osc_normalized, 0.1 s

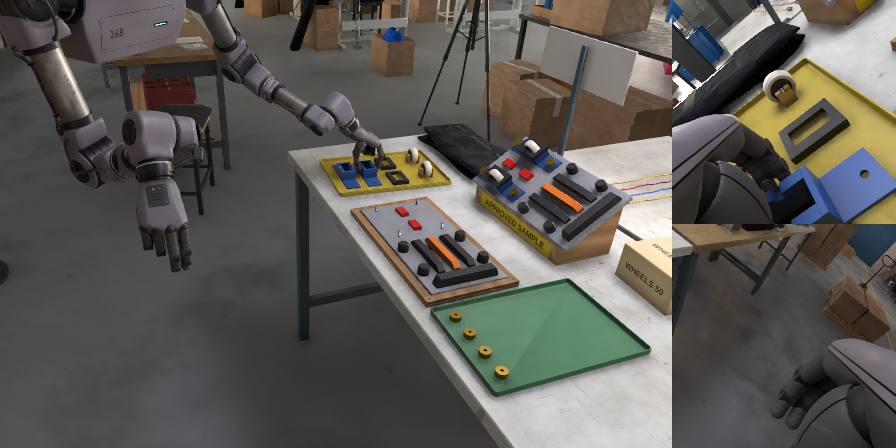R 443 -300 214, 0 0 -100, 79 -61 0, 29, tips 15 25 124, 22 69 125, 5 69 125, -11 40 66, -27 38 60. L 355 576 31, 0 0 -100, -69 -73 0, 40, tips 15 -19 124, 23 -74 125, 5 -74 125, -11 -41 64, -27 -38 58. Base. Camera 1100 -874 773, -44 74 -50, 86 52 2

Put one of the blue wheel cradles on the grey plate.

[0.000, 0.000, 0.000, 0.000, 0.000, 0.000, 0.39, 0.000, 0.000, 0.000, 0.000, 0.000, 0.000, 0.000, 0.000, 0.000, 0.000, 0.000, 0.000, 0.000, 0.000, 0.000, 0.000, 0.000, 0.006, 0.000, 0.000, 0.000, 0.50, 0.000, 0.000, 0.000, 0.000, 0.007, -0.002, 0.000, 0.006, 0.001, 0.000, 0.000, -0.011, 0.000, 0.000, 0.000, 0.000, 0.000, 0.000]
